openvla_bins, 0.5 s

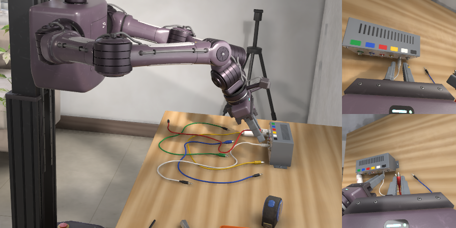R 251 48 1554, 48 76 44, -14 56 -82, 9. L 283 74 1675, 42 91 1, -12 7 -99, 20. Base. Camera 683, 5 -94 -34

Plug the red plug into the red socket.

134 119 170 128 128 128 0 125 83 186 127 128 129 47 128 128 128
